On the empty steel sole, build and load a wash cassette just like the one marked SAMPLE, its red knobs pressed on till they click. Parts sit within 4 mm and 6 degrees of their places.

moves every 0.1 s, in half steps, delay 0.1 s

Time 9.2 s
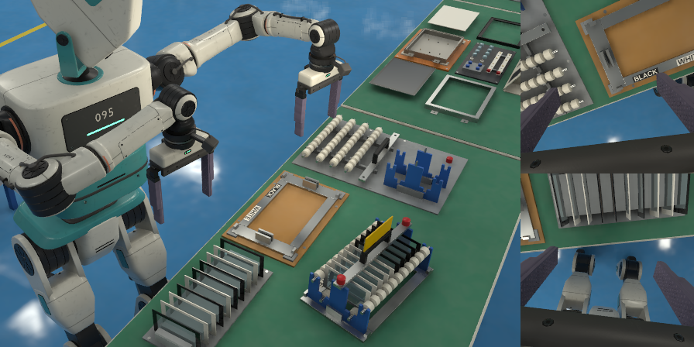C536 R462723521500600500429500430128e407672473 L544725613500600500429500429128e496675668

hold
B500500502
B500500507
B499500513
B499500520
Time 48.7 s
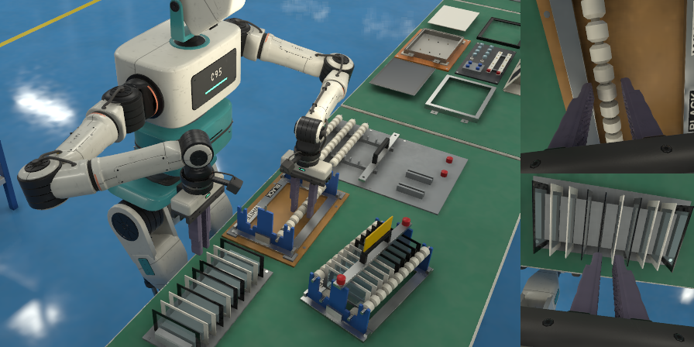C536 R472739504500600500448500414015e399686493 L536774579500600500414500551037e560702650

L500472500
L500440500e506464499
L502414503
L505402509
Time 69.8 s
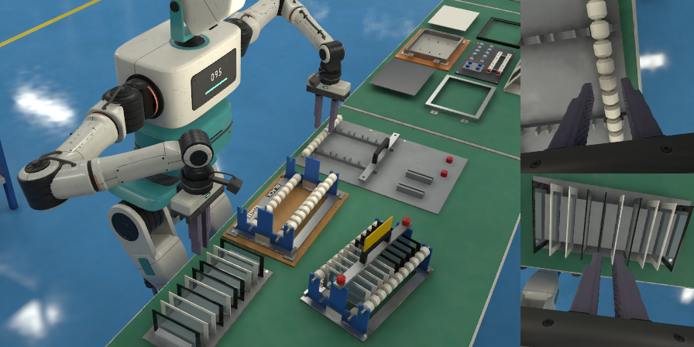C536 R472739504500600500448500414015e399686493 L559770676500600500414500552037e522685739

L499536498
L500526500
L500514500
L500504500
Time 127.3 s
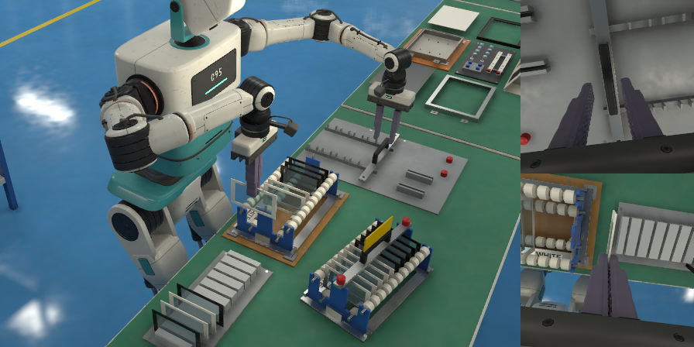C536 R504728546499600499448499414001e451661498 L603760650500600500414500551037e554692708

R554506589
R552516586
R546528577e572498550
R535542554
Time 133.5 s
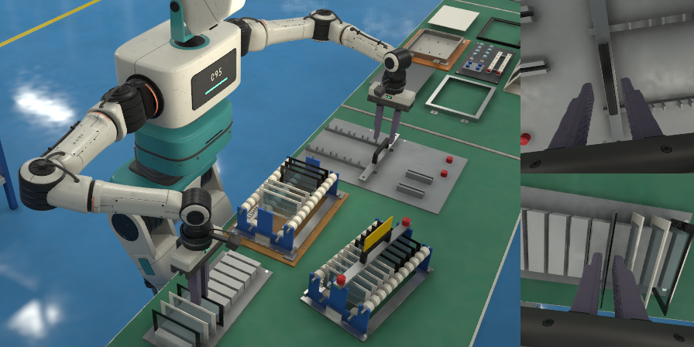C536 R471766492500600500448500414015e398686493 L603760650500600500414500551037e554692708

hold
R500500500500500500485
hold
hold
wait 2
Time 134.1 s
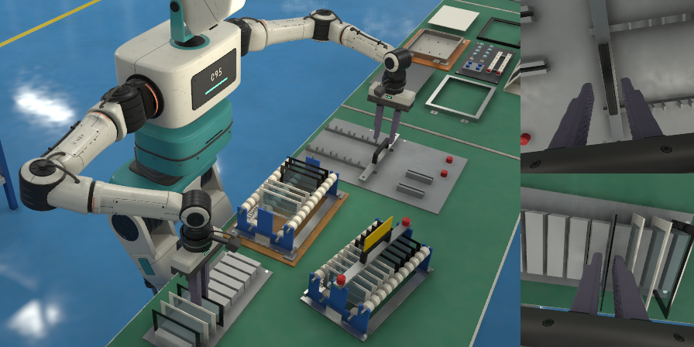C536 R471767492500600500448500414001e398686493 L603760650500600500414500551037e554692708

hold
hold
hold
R500470500
R500438500
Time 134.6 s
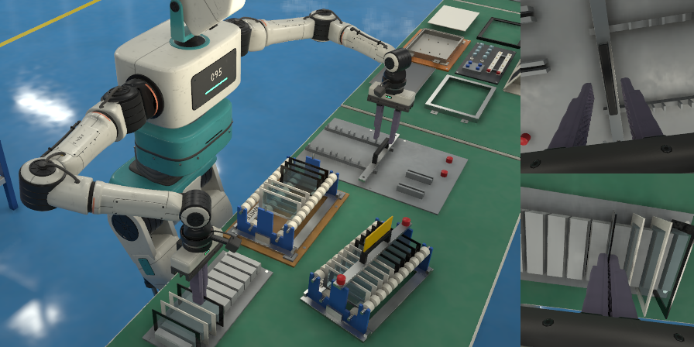C536 R471764492500600500448500414001e397686494 L603760650500600500414500551037e554692708

R502414503
R503400510
R513398522e517474497
R523406538e530466491
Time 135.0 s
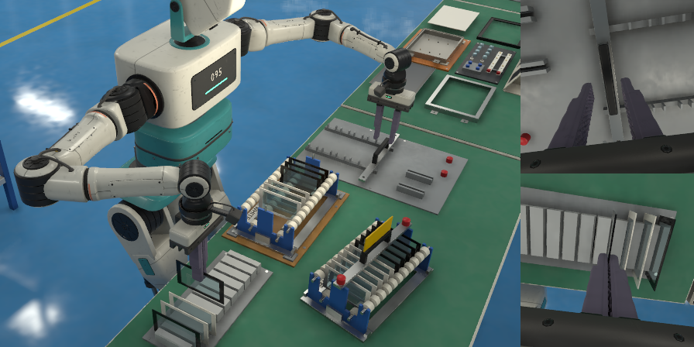C536 R473744494500600500448500414001e398683493 L603760650500600500414500551037e554692708

R534422557e542462489
R544440574
R553460585
R555476591
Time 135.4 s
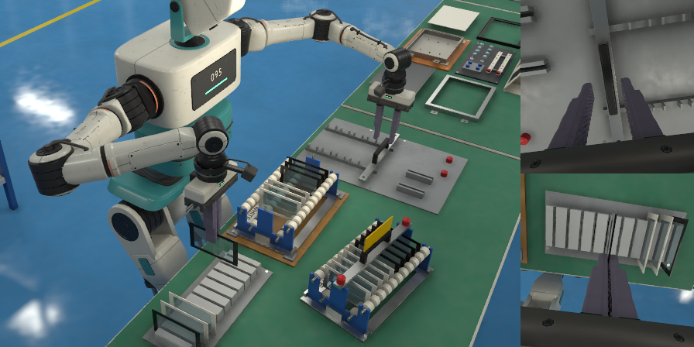C536 R482730509500600499448499414001e410674491 L603760650500600500414500551037e554692708

R556490593
R556498593e584462503
R556500593e591464511
R557500594e595466518
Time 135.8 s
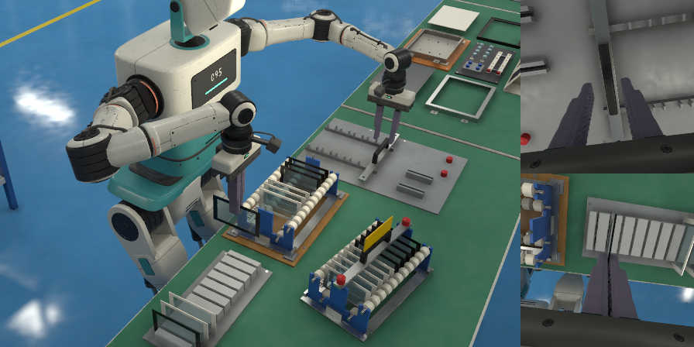C536 R494728530499600499448499414001e430666492 L603760650500600500414500551037e554692708

R558500593e594468525
R558500593e597474533
R557502594e595476541
R557502594e592478548
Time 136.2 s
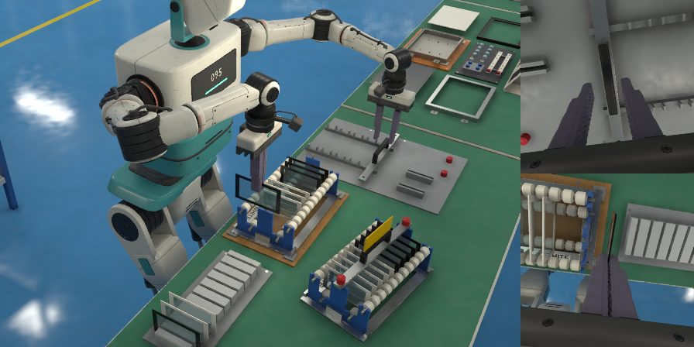C536 R505728548499600499448499414001e447660497 L603760650500600500414500551037e554693708

R558500593e590482556
R558500593e584486562
R558502593
R558506593
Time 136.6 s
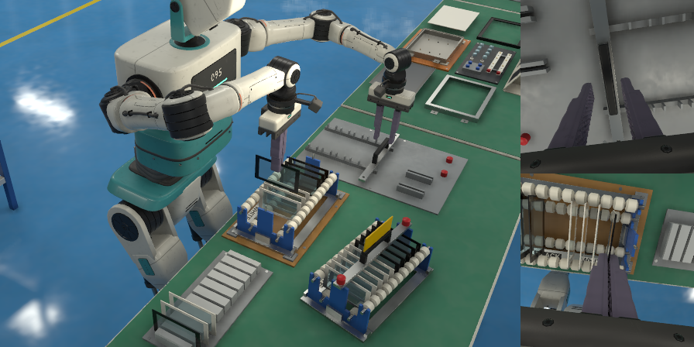C536 R519729571499600499448499414001e472656514 L603760650500600500414500551037e554693708

R555516591
R553526585
R541538564e546514557
R525548538
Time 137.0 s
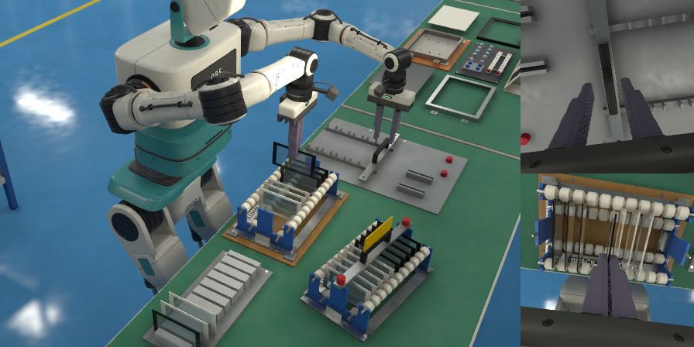C536 R529733588499600499448499414001e484657527 L603760650500600500414500551037e554693708

R514540515
R507524503
R502510499
hold
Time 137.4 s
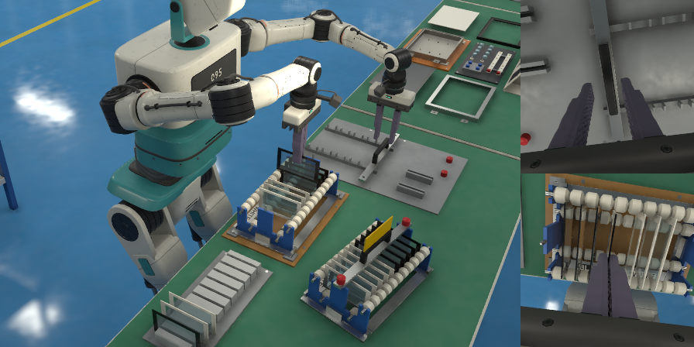C536 R531740592499600500448499414001e489661531 L603760650500600500414500551037e554693708

R500500500
hold
R500504500
R500518500
R501536497
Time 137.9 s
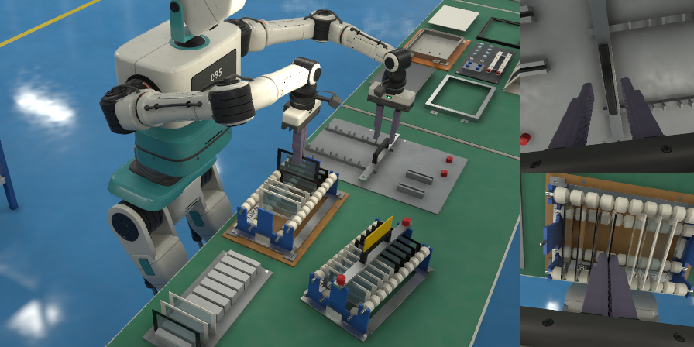C536 R531741592500600500448500414001e489662531 L603760650500600500414500551037e554693708

R501550497
R500558500
R498552501
R500542500
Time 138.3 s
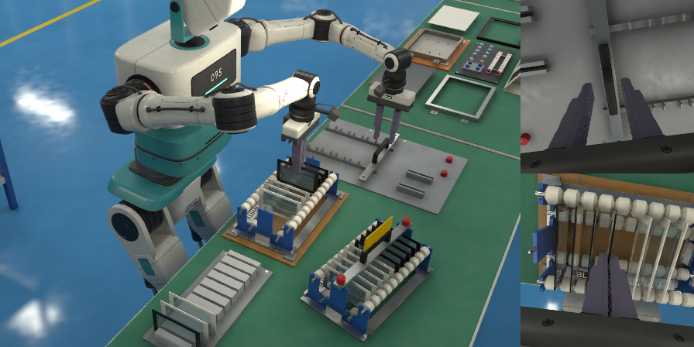C536 R531753592499600500448500414001e491668531 L603760650500600500414500551037e554693708

R500530500
R500518500
R500508500
hold
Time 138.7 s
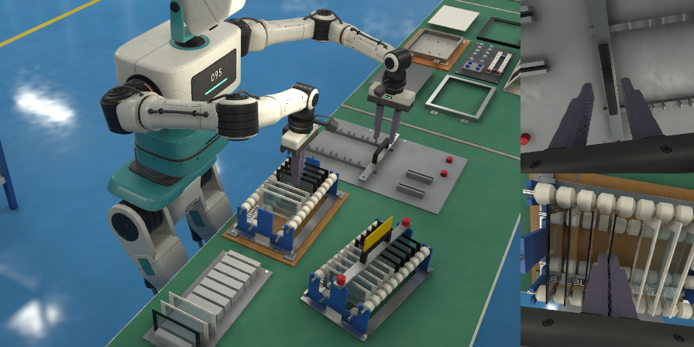C536 R531758592500600500448500414001e492670531 L603760650500600500414500551037e554693708

hold
R500502500500500500514
hold
hold
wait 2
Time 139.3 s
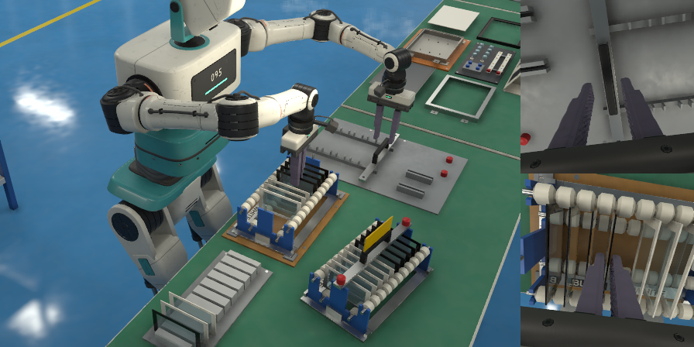C536 R531758592500600500448500414015e492670531 L603760650500600500414500551037e554693708

hold
hold
hold
hold
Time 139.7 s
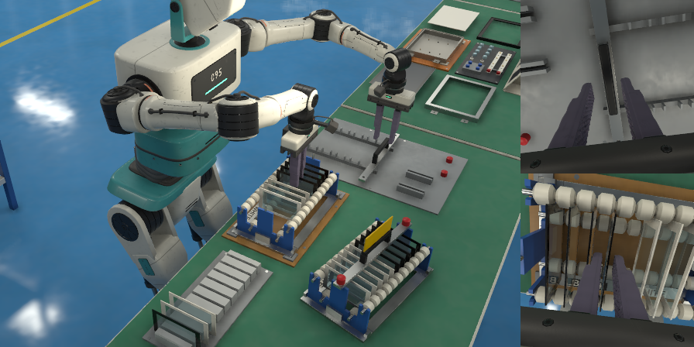C536 R531758592500600500448500414015e492670531 L603760650500600500414500551037e554693708

hold
R500472500
R499444498
R494436490
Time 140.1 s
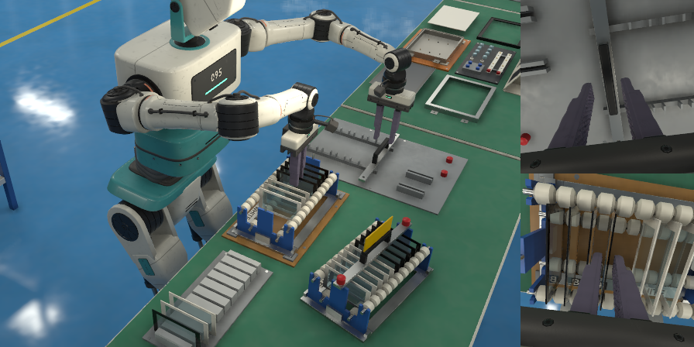C536 R531754591500600500448500414015e491667531 L603760650500600500414500551037e554693708

R486442476e475462478
R471458452
R458474430
R449490416
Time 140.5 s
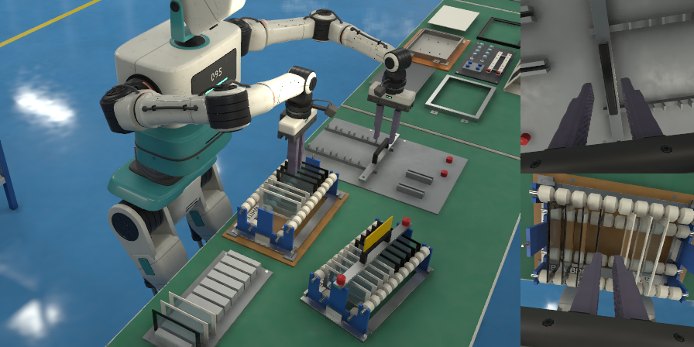C536 R527743584500600500448500414015e482661521 L603760650500600500414500551037e554692708

R448498410
R448500410
R446500411e418498437
R445500409
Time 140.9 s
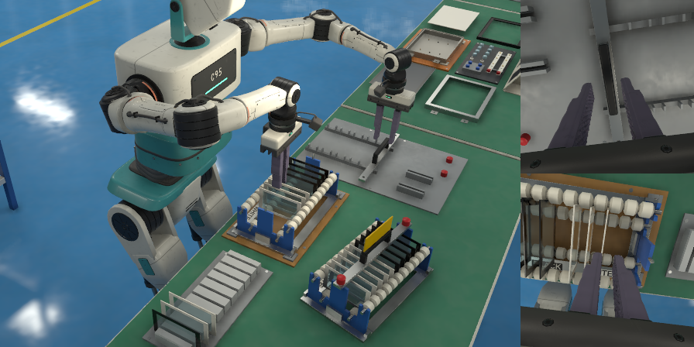C536 R517742567501600500448501414015e470662509 L603760650500600500414500551037e554692708

R446500411
R446504411
R446506411
R446508411e404520469
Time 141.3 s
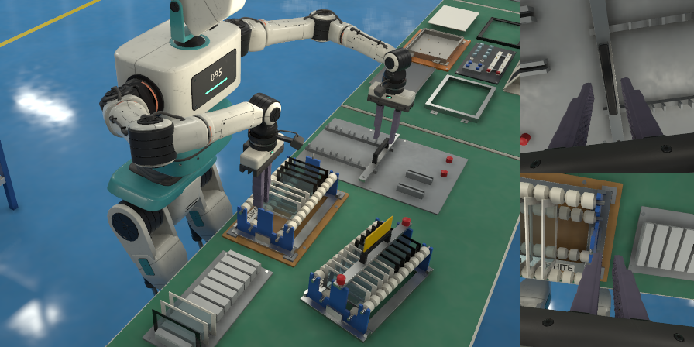C536 R503743544500600501449501414015e444666494 L603760650500600500414500551037e554693708

R446510411e401522475
R446512411e404528483
R446512411498500501500e405534489
R446510411e410532498
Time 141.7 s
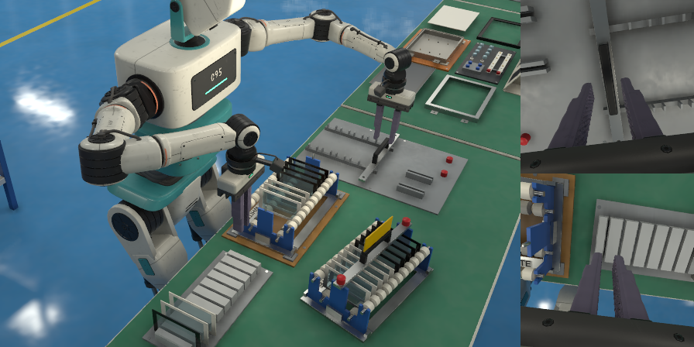C536 R491745524500600501449501414015e421672490 L603760650500600500414500551037e554692708

R446510411
R446510411
R446512411
R447516413
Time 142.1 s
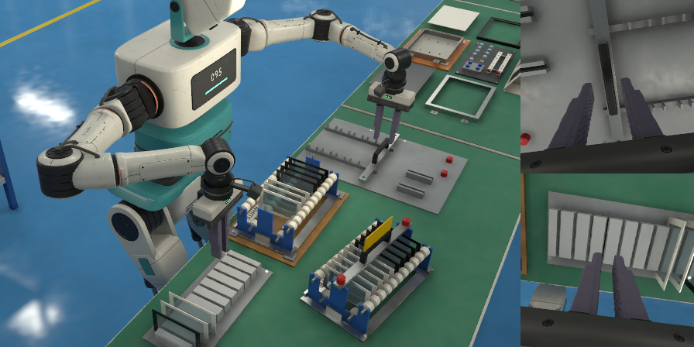C536 R481747507501600501449501414015e407678491 L603760650500600500414500551037e554692708

R450522413
R457530428
R467536445
R483530468
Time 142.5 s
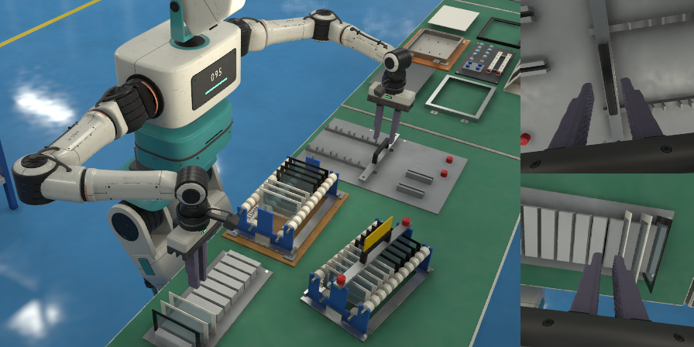C536 R470752489500600501449501414015e395684495 L603760650500600500414500551037e554692708

R496520489
R500510500
hold
hold
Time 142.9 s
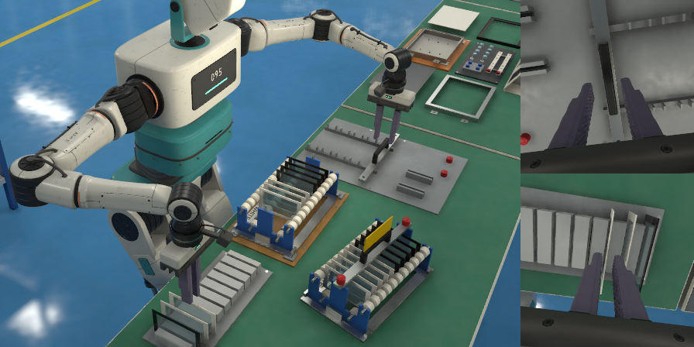C536 R467757485500600500449500414015e393686495 L603760650500600500414500551037e554692708

hold
R502516499
R502534499
R500540500
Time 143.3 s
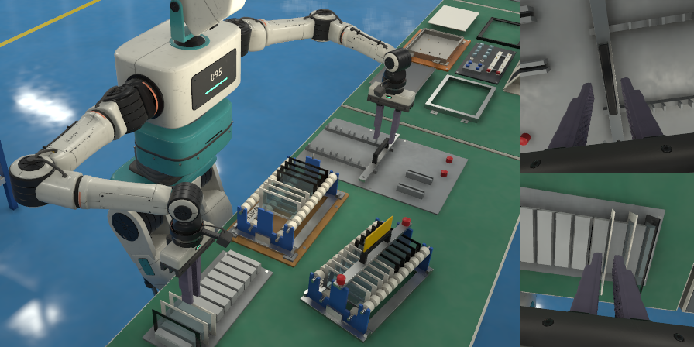C536 R467758485500600500448500414015e393686495 L603760650500600500414500551037e554692708

R500536500
R500526500
R500516500
hold
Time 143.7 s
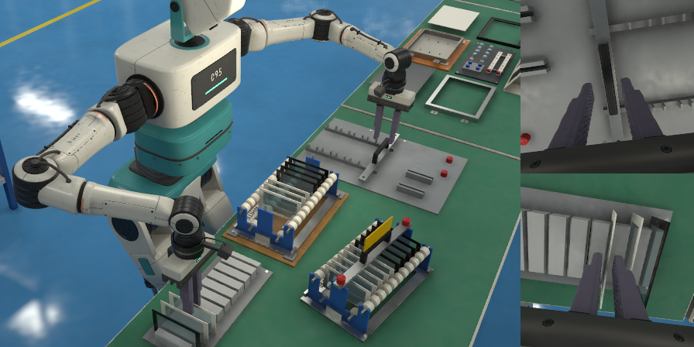C536 R468766485500600500449500414015e394686495 L603760650500600500414500551037e554692708

hold
R500500500500500500485
hold
hold
hold
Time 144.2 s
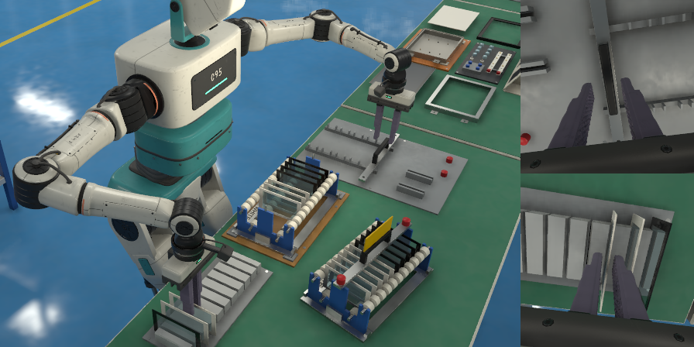C536 R468767485500600500449500414003e394686495 L603760650500600500414500551037e554692708

hold
hold
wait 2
R500472500
R500442500
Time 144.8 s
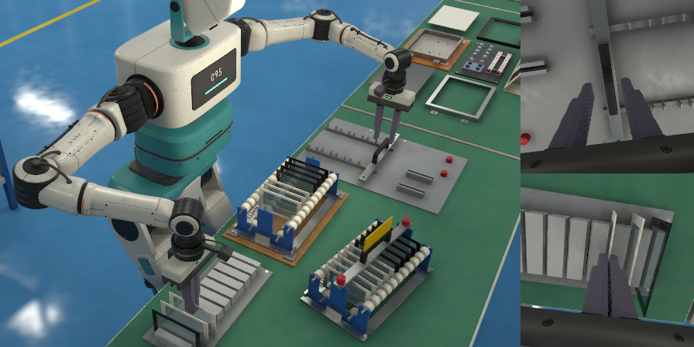C536 R467766485500600500449500414001e394686495 L603760650500600500414500551037e554692708

R501418502
R504406507
R510404517
R519408531e522474494
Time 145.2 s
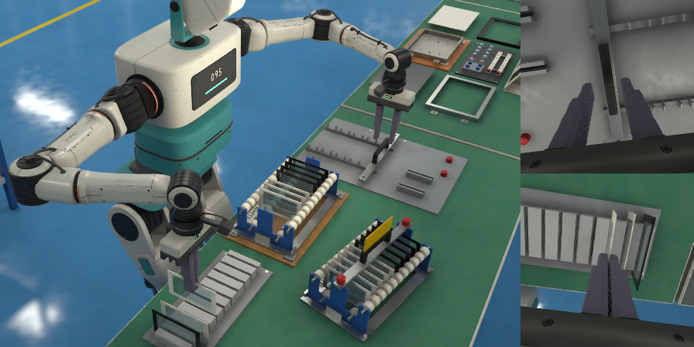C536 R468745487500600500449500414001e394684495 L603760650500600500414500551037e554692708

R530420550e533464489
R539436565
R546456577
R551472584
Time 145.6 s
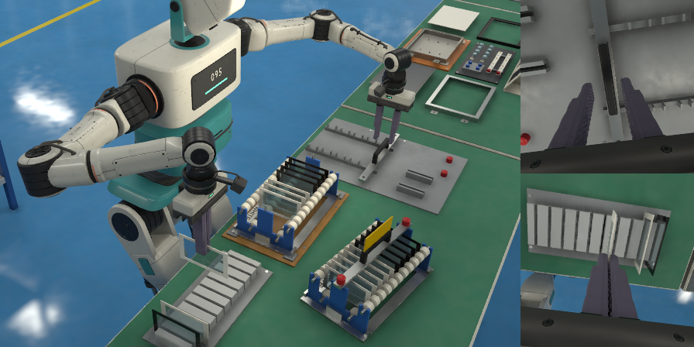C536 R477730500500600499449499414001e403676492 L603760650500600500414500551037e554692708

R552486586
R553494587e571456497
R555498588
R554498589
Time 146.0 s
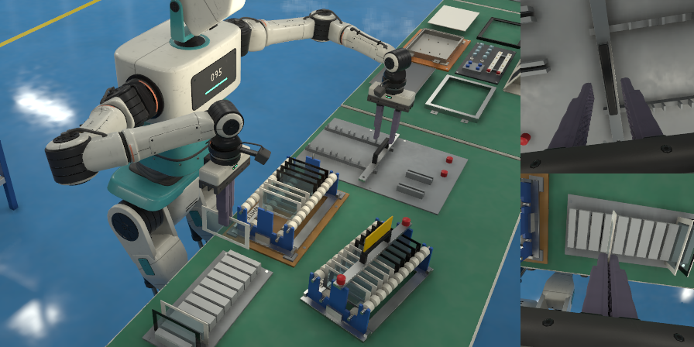C536 R487728517500600499448499414001e415669491 L603760650500600500414500551037e554692708

R554500589
R555500588
R555502588e590466525
R555502588e588466534
